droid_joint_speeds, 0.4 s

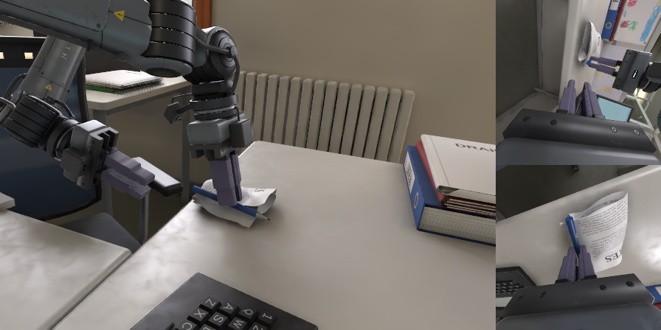R joints 23 6 -44 67 -26 -71 81, 497 -48 37, 23 -6 -97, 25 97 0, 9. L joints 20 -4 -123 49 77 -46 -36, 358 -57 40, 93 -12 -34, 34 -5 94, 16. Torso joints 530. Base. Camera 599 -557 291, -14 92 -36, 98 18 7

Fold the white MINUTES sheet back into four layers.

[-0.03, 0.06, -0.15, 0.10, 0.28, -0.06, 0.20, 0.94, 0.00, 0.00, 0.00, 0.00, 0.00, 0.00, 0.00, 0.83, 0.000, 0.000, 0.000, 0.000]
